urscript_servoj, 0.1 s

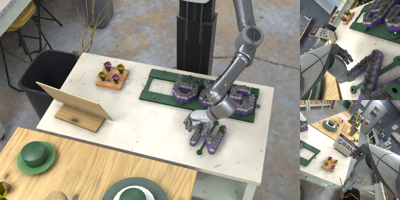R joints 13 111 25 130 -77 79 -129, 384 -301 468, 0 0 -100, 100 0 0, 104, tips 9 -10 133, 25 112 135, 7 113 135, -11 113 131. L joints 60 39 -50 47 105 -71 -94, 766 288 62, 21 -2 -98, 11 99 0, 41, tips 14 -22 134, 26 -79 136, 7 -79 135, -11 -44 71. Torso joints 871. Base. Camera 1744 552 1460, -58 -29 -76, -39 92 -5
servoj([0.2295, 1.9308, 0.4369, 2.2743, -1.3511, 1.3753, -2.2499]) # right
rq_move(0) # right
set_thumb([0.009, -0.010, 0.133]) # right
set_index([0.025, 0.112, 0.135]) # right
set_middle([0.007, 0.113, 0.135]) # right
set_ring([-0.011, 0.113, 0.131]) # right
servoj([1.0460, 0.6885, -0.8727, 0.8268, 1.8401, -1.2448, -1.6415]) # left
rq_move(154) # left
set_thumb([0.014, -0.022, 0.134]) # left
set_index([0.026, -0.079, 0.136]) # left
set_middle([0.007, -0.079, 0.135]) # left
set_ring([-0.011, -0.044, 0.071]) # left
set_torso([0.871])
set_base([0.000, 0.000, 0.0000])

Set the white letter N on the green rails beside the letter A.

servoj([1.0411, 0.6420, -0.8629, 0.7422, 1.8286, -1.2410, -1.6997]) # left
rq_move(155) # left
set_ring([-0.011, -0.043, 0.071]) # left
